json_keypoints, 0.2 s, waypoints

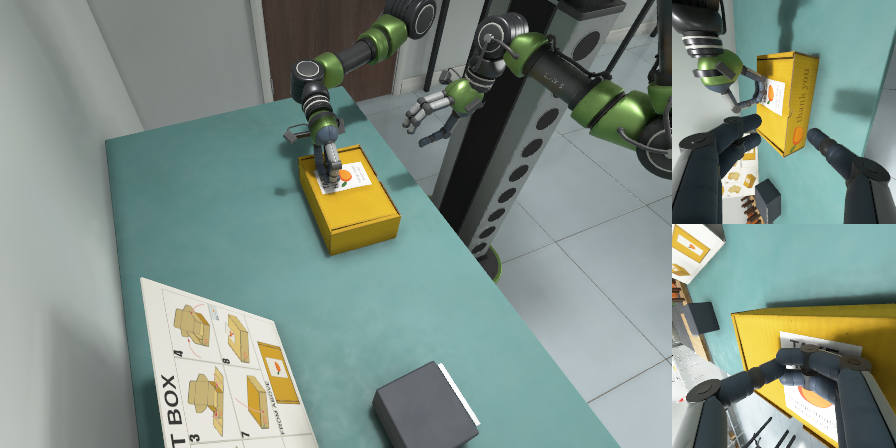R 445 101 92, 7 63 -77, -5 -77 -64, 0, tips 0 -7 128, 12 2 128, -12 2 129. L 242 98 167, 78 -6 -62, -62 5 -78, 50, tips 0 34 146, 12 -32 147, -12 -33 147. Base. Camera 689 656 714, -26 -56 -78, -92 40 2
{"right": {"points": [436.5, 25.6, 184.7, 445.2, 109.2, 98.5, 444.2, 93.8, 85.7], "thumb": [0.0, -6.8, 128.4], "index": [11.5, 1.8, 128.3], "middle": [-11.5, 1.6, 128.6]}, "left": {"points": [148.2, 105.3, 241.7, 220.3, 100.0, 139.8, 263.4, 96.4, 194.2], "thumb": [0.0, 34.2, 145.7], "index": [11.5, -32.5, 146.6], "middle": [-11.5, -32.5, 146.7]}, "base": [0.0, 0.0, 0.000]}

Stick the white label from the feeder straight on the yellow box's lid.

{"right": {"points": [436.2, 25.2, 179.1, 444.4, 109.5, 93.5, 443.4, 94.0, 80.5], "thumb": [0.0, -5.4, 127.7], "index": [11.5, 3.3, 129.7], "middle": [-11.5, 3.4, 130.2]}, "left": {"points": [130.4, 107.0, 251.0, 206.7, 101.0, 152.2, 247.7, 97.8, 208.9], "thumb": [0.0, 34.4, 145.6], "index": [11.5, -33.4, 146.5], "middle": [-11.5, -33.5, 146.6]}}
